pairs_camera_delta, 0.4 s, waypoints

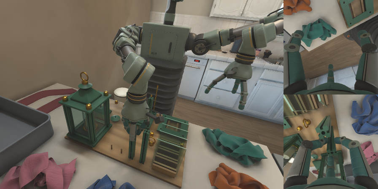R -29 143 506, -9 86 51, -91 14 -40, 18, tips 0 -16 146, 15 10 146, -14 9 146. L 374 5 600, -9 86 50, -93 -26 27, 142, tips 0 82 147, 71 -41 147, -71 -41 147. Base. Camera 530, 9 -86 -50

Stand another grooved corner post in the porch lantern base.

R: position x=+2 y=-22 z=-12 rotation rx=-0.3 ry=-0.4 rz=+0.1 grip=-15 thumb thumb_x=+0 thumb_y=+18 thumb_z=-10 index index_x=-22 index_y=-14 index_z=-14 middle middle_x=+23 middle_y=-14 middle_z=-15 | L: position x=+0 y=+0 z=+0 rotation rx=-0.1 ry=+0.0 rz=+0.0 | base forward=+0 left=+0 turn_left=+0.0
